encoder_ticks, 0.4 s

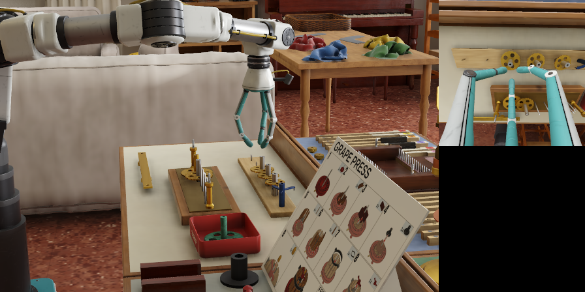R joints 106 29 -112 60 -74 80 -25, 701 -167 113, -1 0 -100, -60 -80 1, 26, tips 0 -19 199, 17 10 200, -17 9 200. Torso joints 256. Camera 85 -1965 616, 26 93 -26, 96 -28 -2
3252,2374,778,2726,1203,2955,1766,26,0,-19,199,17,10,200,-17,9,200,256

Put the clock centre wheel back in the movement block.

3232,2352,776,2683,1202,2939,1747,26,0,-19,199,16,10,200,-17,9,200,257
